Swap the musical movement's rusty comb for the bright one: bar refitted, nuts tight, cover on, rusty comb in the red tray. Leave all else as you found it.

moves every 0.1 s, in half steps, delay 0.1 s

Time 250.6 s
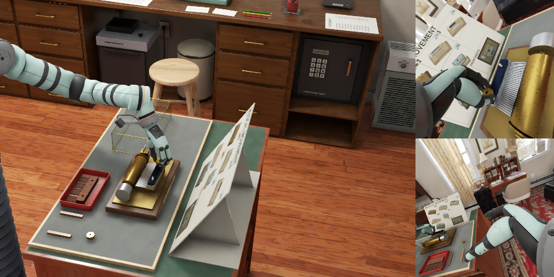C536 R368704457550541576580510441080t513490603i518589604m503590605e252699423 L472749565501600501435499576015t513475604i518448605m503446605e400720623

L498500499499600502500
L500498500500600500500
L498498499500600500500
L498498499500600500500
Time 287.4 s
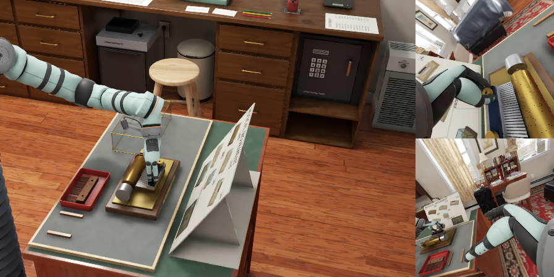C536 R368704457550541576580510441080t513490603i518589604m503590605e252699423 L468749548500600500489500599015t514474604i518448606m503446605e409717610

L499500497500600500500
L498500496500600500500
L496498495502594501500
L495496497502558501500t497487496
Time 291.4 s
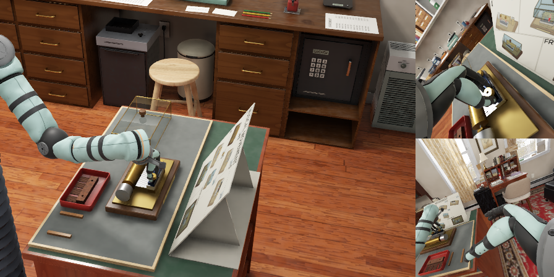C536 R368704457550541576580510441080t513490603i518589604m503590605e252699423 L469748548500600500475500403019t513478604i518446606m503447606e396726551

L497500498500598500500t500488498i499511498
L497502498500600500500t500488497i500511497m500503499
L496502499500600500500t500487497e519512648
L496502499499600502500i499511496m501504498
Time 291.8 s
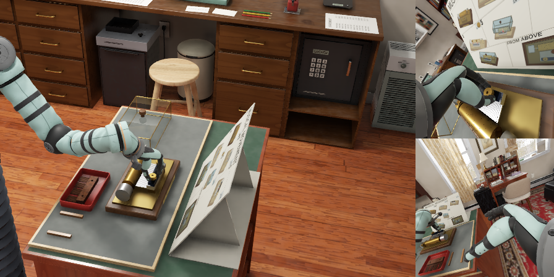C536 R368704457550541576580510441080t513490603i518589604m503590605e252699423 L469748548501600500420501440016t513476604i518447606m503447605e395735572

L496502499499600502500i499511496
L496502499499600502500
L496500499499600502500
L496500499499600502500e520448600
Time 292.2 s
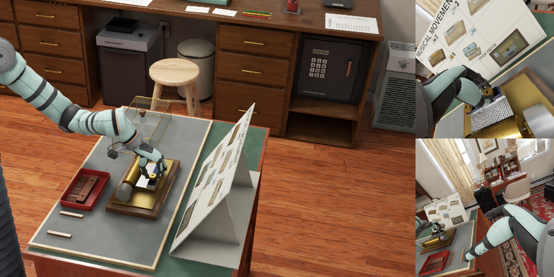C536 R368704457550541576580510441080t513490603i518589604m503590605e252699423 L469749548500600501401500513015t513475605i518447606m504447605e398732599

L497500501499600502500
L499500502499600502500
L499500502496598502500e523466513
L498500499496598502500
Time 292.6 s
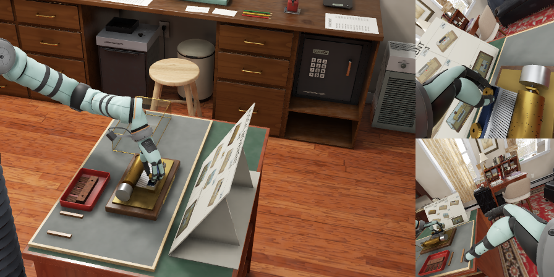C536 R368704457550541576580510441080t513490603i518589604m503590605e252699423 L468749548500600502438499578015t512475604i518448606m504446605e404722613

L498500499499598502500
L498500499500600500500t503488497e545468448
L498500499500600500500
L498500499500598500500
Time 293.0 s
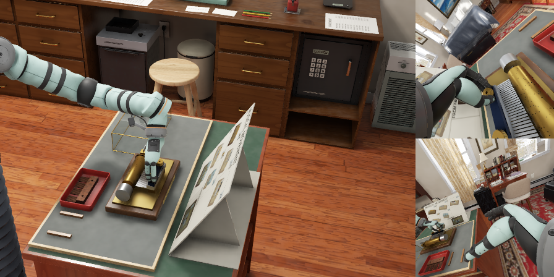C536 R368704457550541576580510441080t513490603i518589604m503590605e252699423 L468749548500600500509500600015t512475605i518448606m504446605e411715606

L498500499500598500500
L496498499502592501500
L494498498503558499500
L494498498501520498500
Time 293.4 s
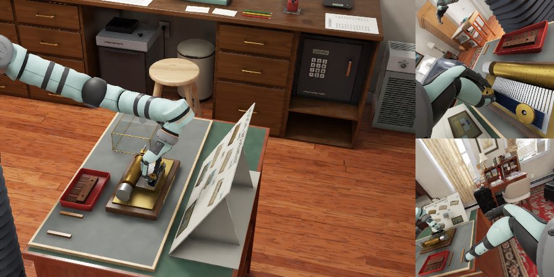C536 R368704457550541576580510441080t513490603i518589604m503590605e252699423 L468749548500600499573501568015t514476605i518448606m504448604e421705589

hold
hold
L493498500503498499500t499490497i499507498m500502500
L494498498502488501500t500497499i500503499m500501500
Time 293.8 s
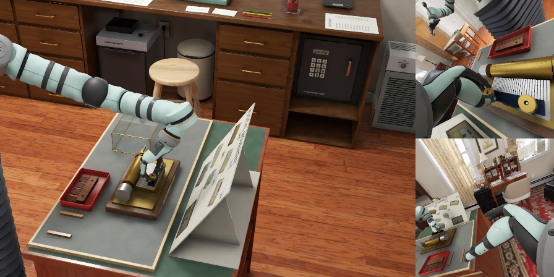C536 R368704457550541576580510441080t513490603i518589604m503590605e252699423 L469749548500600499579500561015t515476605i518448606m504448604e421703587

L497498498500450500500t500501500i500499500m500499500
L496496499501410498500t500501500i500499500
L496496502501392498500t500501500i500498500m500497500e454554594
L497498501498388499500t501501500i500497500m500497500
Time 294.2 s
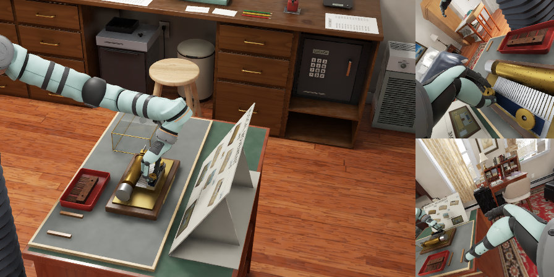C536 R368704456550541576580510441080t513490603i518589604m503590605e252699423 L468748548500600501552499585019t514479605i519447606m504447605e418709597

L498500499498388499500t500504500i500493500m500494500
L498500499498388499500t499503499e452532561
L497500498498388499500i499496499m500497500
L498500496498390499500t499500499e467530521
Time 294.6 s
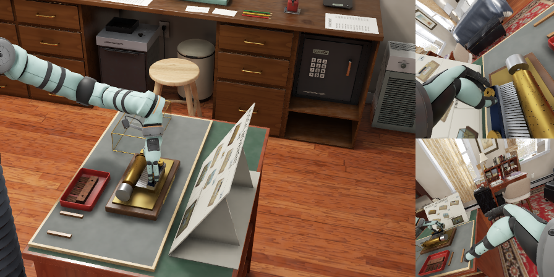C536 R368704457550541576580510441080t513490603i518589604m503590605e252699423 L468748548500600501470499595027t514481605i519441606m504442605e407717612

L498502496500390500500
L498502496500388500500e483536472
L498500496501388498500i500501500
L499502497501388498500
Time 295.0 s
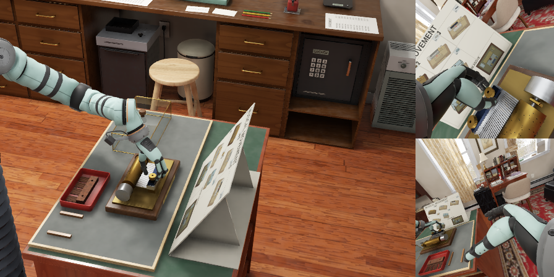C536 R368704457550541576580510441080t513490603i518589604m503590605e252699423 L468748548499600500409499541028t513481604i518440605m504441605e403724611

L501502496503388499500
L499500497503388499500
L498502496503386499500
L495504497504386501500
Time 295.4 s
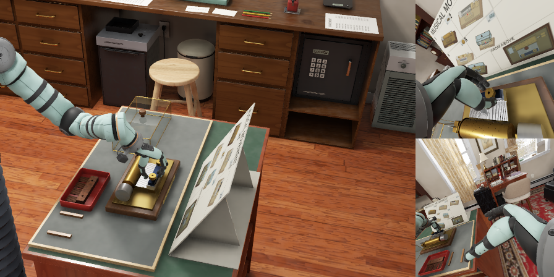C536 R368704457550541576580510441080t513490603i518589604m503590605e252699423 L469748548500600498409499458027t513481604i518441605m504441605e400733586

L495504497504388501500
L495504497504396501500
L493504496504438501500
L493502496506480499500
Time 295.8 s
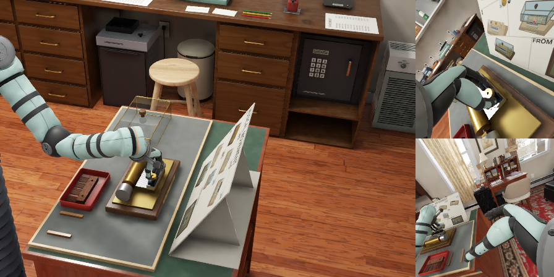C536 R368704456550541576580510441080t513490603i518589604m503590605e252699423 L469748548500600498470498404027t513481604i518441605m504441605e397727555

hold
hold
Lt499499500i500502500m500502500
L497500498500502500500t499496500i500504500m500504500e508500513
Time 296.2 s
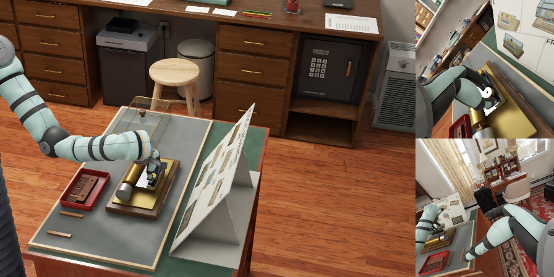C536 R368704457550541576580510441080t513490603i518589604m503590605e252699423 L469748548500600500479500402027t513481604i518441605m504441605e397725552

Le507500512
L497500498500502500500i500504500m500504500
L497502498500504500500t500497500i500504500m500504500
L496502499500510500500t500497500i500499500m500504500
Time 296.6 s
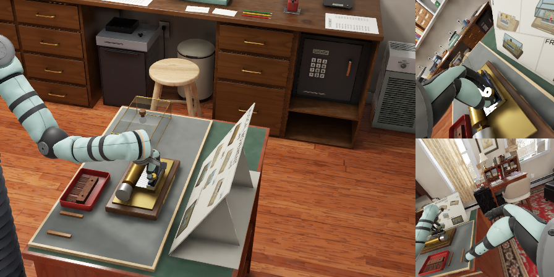C536 R368704456550541576580510441080t513490603i518589604m503590605e252699423 L469748548500600500478500402021t512478604i518444605m504444605e396725551

L497500501500542500500m500499500
L498500499500580500500i500503500m500499500
L497500498500598500500t500493498i500506499m500501499
L496502499500600500500t500489497i500509498m500504499e514530644
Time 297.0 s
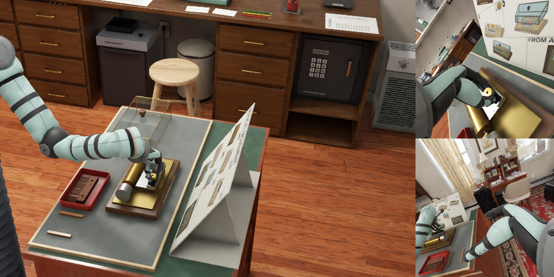C536 R368704456550541576580510441080t513490603i518589604m503590605e252699423 L469748548500600500448500415019t513477604i518445605m504445605e395731560

L496502499500600500500
L496500499499602502500t500489497m500504499
L496500499499602502500i499507498e523472648
L496502499499600502500
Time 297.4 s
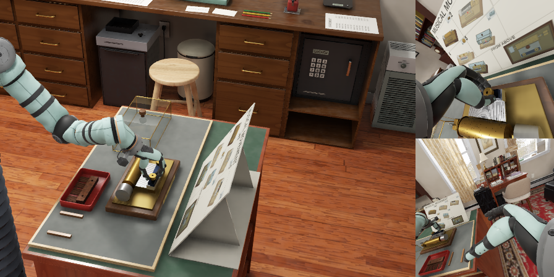C536 R368704457550541576580510441080t513490603i518589604m503590605e252699423 L469748548500600501403500474016t514475604i518447605m503447605e397735587

L496500499499600502500
L496500499499602502500
L497500501497600501500
L497500501497600501500
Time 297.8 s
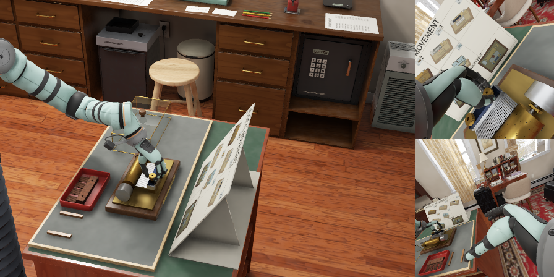C536 R368704457550541576580510441080t513490603i518589604m503590605e252699423 L468749548500600501413499549016t514475604i518447605m503446605e401726609

L497500501499600502500
L497500501499600502500
L500500500499600502500e537472467
L500500500499598502500
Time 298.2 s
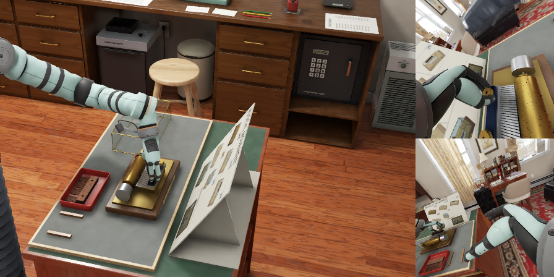C536 R368704457550541576580510441080t513490603i518589604m503590605e252699423 L468749548500600501471499596016t513475604i518447605m503446605e407718613

L498500499499598502500
L498500499500600500500
L497500498500602500500
L494498498502592501500
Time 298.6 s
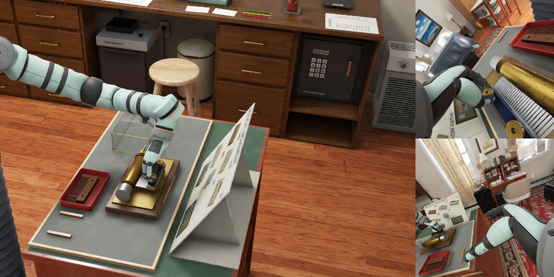C536 R368704457550541576580510441080t513490603i518589604m503590605e252699423 L468749548500600500545500589016t514475604i518447605m503446605e417710599

L494496498502558501500
hold
L494498498501504498500
L493498500t498489497
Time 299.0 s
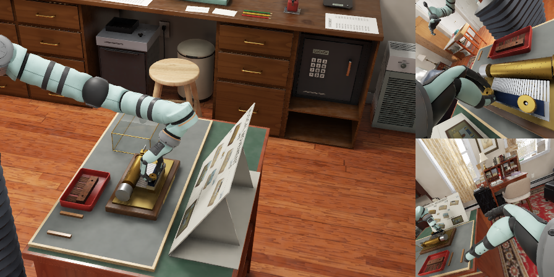C536 R368704456550541576580510441080t513490603i518589604m503590605e252699423 L469749548499600500579501561016t514476604i518447605m503447605e422703587

hold
hold
L494498498500498500500t499492498i500505498
L494498498500488500500t500497500i500502500m500501500
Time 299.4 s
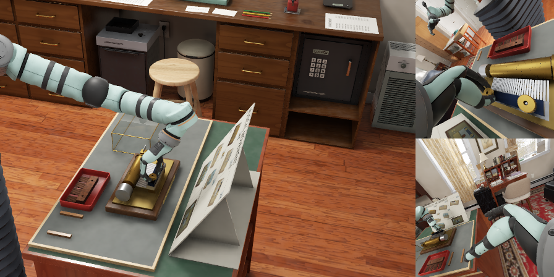C536 R368704457550541576580510441080t513490603i518589604m503590605e252699423 L468749548500600500579500561016t514476604i518448605m503447605e422703587

L497496498501450498500t500501500i500499500m500499500
L497496498501410498500t500501500i500498500m500498500e468544580
L496496499500392500500t500501500i500498500m500497500
L497498501500388500500t501501499i500497500m500497500
